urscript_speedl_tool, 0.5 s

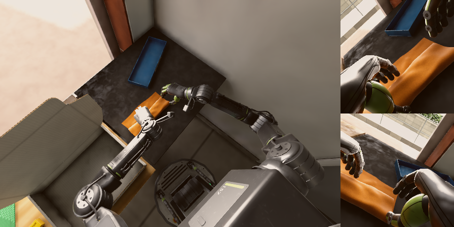R 27 771 351, -35 94 -4, -76 -25 60, 37, tips 15 22 124, 21 73 125, 4 74 125, -13 75 122, -28 76 109. L -70 802 259, 6 99 9, 55 5 -83, 62, tips 15 -8 125, 21 -86 126, 4 -86 125, -13 -86 121, -27 -88 109. Base. Camera 835, 5 94 33, 100 -5 0

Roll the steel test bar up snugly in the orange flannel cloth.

speedl(in_tool([0.016, -0.021, 0.004, -0.53, 0.02, -0.13]), a=5) # right
rq_move(153) # right
set_thumb([0.000, 0.000, 0.000]) # right
set_index([0.000, 0.000, 0.000]) # right
set_middle([0.000, 0.000, 0.000]) # right
set_ring([0.000, -0.003, 0.000]) # right
set_little([0.000, 0.000, 0.000]) # right
speedl(in_tool([0.006, -0.005, 0.025, -0.07, -0.04, -0.01]), a=5) # left
rq_move(140) # left
set_thumb([0.000, -0.021, 0.000]) # left
set_index([0.000, 0.014, 0.000]) # left
set_middle([0.000, 0.016, 0.000]) # left
set_ring([0.000, 0.017, 0.000]) # left
set_little([0.000, 0.020, 0.000]) # left
set_base([0.000, 0.000, 0.000])
